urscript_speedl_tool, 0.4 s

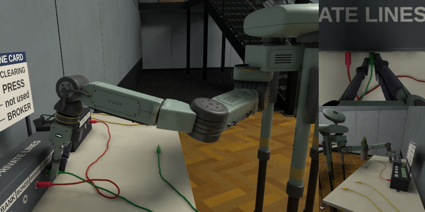R -307 352 676, -30 95 0, 0 0 100, 14. Base. Camera 417, -1 25 97, 100 2 0

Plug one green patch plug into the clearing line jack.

speedl(in_tool([-0.018, -0.002, -0.009, 0.00, -0.02, -0.01]), a=5)
rq_move(255)
set_base([0.001, 0.000, -0.001])
